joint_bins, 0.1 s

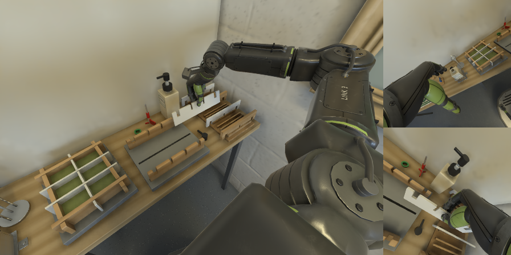R joints 104 77 -110 99 79 -60 29, 477 -426 902, -18 0 -98, 98 -6 -18, 2, tips 15 37 124, 24 53 125, 6 53 125, -10 41 57, -21 41 52. L joints 27 116 32 136 -58 85 -126, 250 259 1176, 0 0 -100, -100 0 0, 96, tips 15 12 123, 21 -106 124, 4 -106 125, -13 -107 122, -28 -104 102. Torso joints 373. Base. Head -41 47. Camera 80 -53 1341, 51 -45 -73, -66 -75 0

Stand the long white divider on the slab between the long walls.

126 118 130 132 128 120 140 1 128 128 128 128 128 128 128 128 128 128 129 128 128 128 128 128 128 128 128 128 128 128 255 128 128 128 128 128 128 128 128 128 128 128 128 128 128 128 128 128 128 128 128 128
